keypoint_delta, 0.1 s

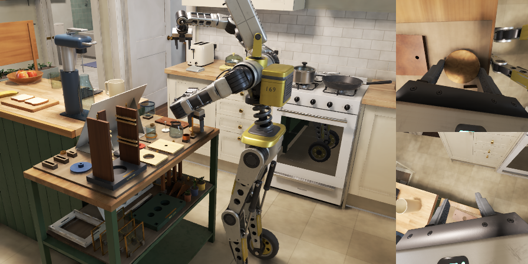R -81 354 2127, 2 82 57, 100 0 -3, 60. L -1 766 1899, 9 99 9, 71 0 -71, 80. Base. Camera 804, 0 38 92, 100 -1 0

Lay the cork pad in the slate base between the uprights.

R500500500 L515464491493501509504501491 B500500500
